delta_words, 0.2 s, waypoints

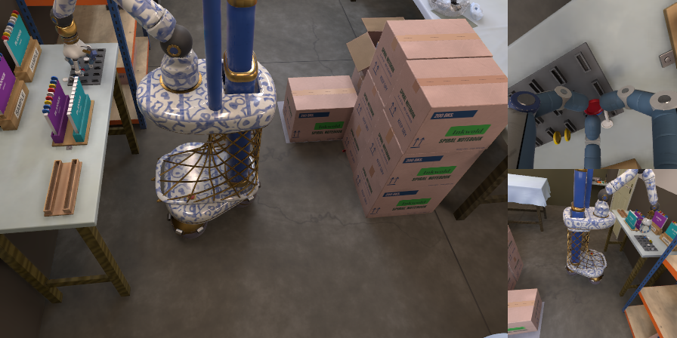R -642 1092 1276, 1 100 0, -79 1 -61, 17, tips 0 -13 133, 15 9 132, -17 10 132. Base. Camera 1915, 4 80 59, 100 -6 0

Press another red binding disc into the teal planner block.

R left 3 down 3 near 16 tipaway 0 close 15t500502499i497499498m504497498 B500500500
